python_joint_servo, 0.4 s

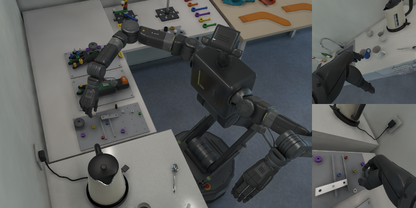R joints 105 52 -103 84 101 -46 -6, 602 -250 943, 3 3 -100, 82 58 4, 15, tips 15 26 124, 15 68 126, 7 43 74, -10 40 66, -22 39 60. L joints 33 105 11 95 105 -91 8, 352 504 1200, 0 0 -100, -100 0 0, 96, tips 15 12 123, 21 -106 124, 4 -106 125, -13 -107 122, -28 -104 102. Torso joints 243. Base. Camera 914 705 2250, -37 -50 -78, -83 55 4
right.servo_j([1.837, 0.903, -1.803, 1.463, 1.764, -0.808, -0.101])
right.gripper.move(0.015)
right.move_thumb(0.015, 0.026, 0.124)
right.move_index(0.015, 0.068, 0.126)
right.move_middle(0.007, 0.043, 0.074)
right.move_ring(-0.010, 0.040, 0.066)
right.move_little(-0.022, 0.039, 0.060)
left.servo_j([0.571, 1.833, 0.199, 1.655, 1.831, -1.581, 0.133])
left.gripper.move(0.096)
left.move_thumb(0.015, 0.012, 0.123)
left.move_index(0.021, -0.106, 0.124)
left.move_middle(0.004, -0.106, 0.125)
left.move_ring(-0.013, -0.107, 0.122)
left.move_little(-0.028, -0.104, 0.102)
torso.move(0.243)
base.move(0.000, 0.000, 0.000)

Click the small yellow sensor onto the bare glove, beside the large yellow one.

right.servo_j([1.724, 0.808, -1.800, 1.386, 1.722, -0.705, -0.098])
right.move_thumb(0.015, 0.026, 0.125)
right.move_middle(0.006, 0.043, 0.074)
right.move_little(-0.021, 0.039, 0.060)
left.servo_j([0.572, 1.831, 0.198, 1.655, 1.831, -1.582, 0.133])
